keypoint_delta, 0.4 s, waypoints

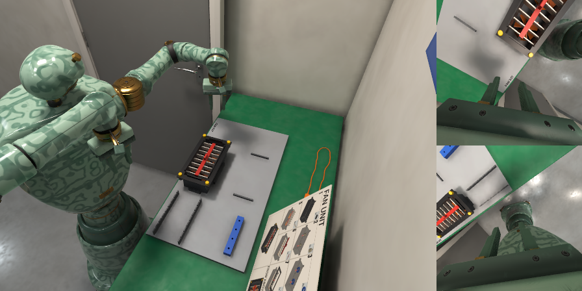R -289 625 547, 1 100 0, -68 1 -73, 40. L -7 716 943, 0 100 -1, -100 0 3, 40. Camera 918, 0 71 71, 100 1 0

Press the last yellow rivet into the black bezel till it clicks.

R499500500 L516498518502501501502500501
